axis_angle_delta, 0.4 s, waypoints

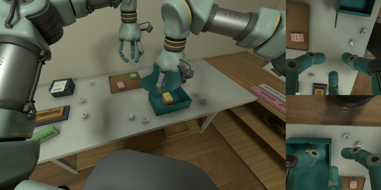R 452 -8 1083, 0 0 -100, 0 100 0, 32, tips 0 -24 146, 21 12 146, -21 12 146. L 589 164 1116, 0 0 -100, -40 -92 0, 32, tips 0 24 147, 20 -12 147, -21 -12 147. Base. Camera 105 16 1371, 70 14 -70, 19 -98 0

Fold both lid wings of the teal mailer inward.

right position: 0.1 0.0 0.0; gripper: 3.2; thumb: 0.0 0.0 0.0; index: 0.0 0.0 0.0; middle: 0.0 0.0 0.0
left position: 0.1 0.0 0.0; rotation: -0.11 0.99 -0.13 0.1; gripper: 3.2; thumb: 0.0 0.1 0.0; index: -0.1 0.0 0.0; middle: 0.0 0.0 0.0
base: 2.4 -6.6 13.4
